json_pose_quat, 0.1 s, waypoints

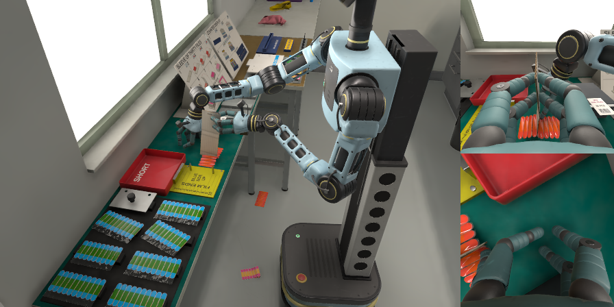R 636 -95 819, 27 17 -95, 77 -63 11, 12, tips 18 2 126, 19 30 131, -19 10 130, -19 -82 123. L 506 -27 981, 97 -23 -11, -23 -97 0, 0, tips 19 5 129, 19 -6 130, -19 -3 130, -19 8 130. Base. Camera 335 1083 1675, 9 -79 -60, -100 -8 -3
{"right": {"position": [0.636, -0.095, 0.819], "rotation": [0.018, -0.889, -0.430, -0.159], "gripper": 0.012, "thumb": [0.018, 0.002, 0.126], "index": [0.019, 0.030, 0.131], "middle": [-0.019, 0.010, 0.130], "ring": [-0.019, -0.082, 0.123]}, "left": {"position": [0.506, -0.027, 0.981], "rotation": [0.078, 0.741, -0.085, 0.662], "gripper": 0.000, "thumb": [0.019, 0.005, 0.129], "index": [0.019, -0.006, 0.130], "middle": [-0.019, -0.003, 0.130], "ring": [-0.019, 0.008, 0.130]}, "base": [0.000, 0.000, 0.000]}

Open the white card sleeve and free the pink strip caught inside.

{"right": {"position": [0.636, -0.095, 0.809], "rotation": [0.014, -0.890, -0.423, -0.168], "gripper": 0.011, "middle": [-0.019, 0.013, 0.129], "ring": [-0.019, -0.074, 0.128]}, "left": {"position": [0.507, -0.027, 0.981], "rotation": [0.079, 0.741, -0.084, 0.661], "thumb": [0.018, -0.018, 0.114], "index": [0.019, 0.034, 0.093], "middle": [-0.019, 0.033, 0.098], "ring": [-0.019, -0.032, 0.095]}}
